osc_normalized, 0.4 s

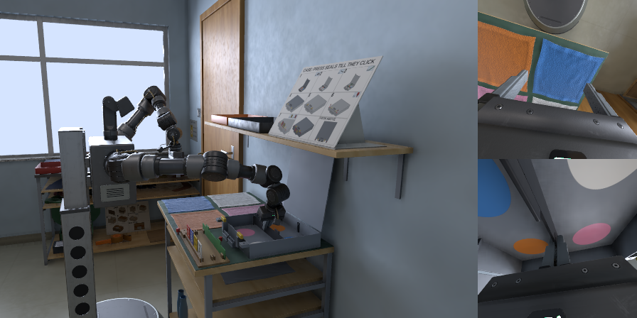R 647 -418 822, 2 50 -87, -100 5 0, 2. L 373 102 986, 0 0 -100, 0 100 0, 110. Base. Camera -53 -1699 1381, 40 90 -17, 91 -40 1

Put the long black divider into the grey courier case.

[-0.001, -0.001, -0.057, 0.000, 0.000, 0.000, 0.95, 0.000, 0.000, 0.000, 0.000, 0.000, 0.000, -1.00, 0.000, 0.000, 0.000]
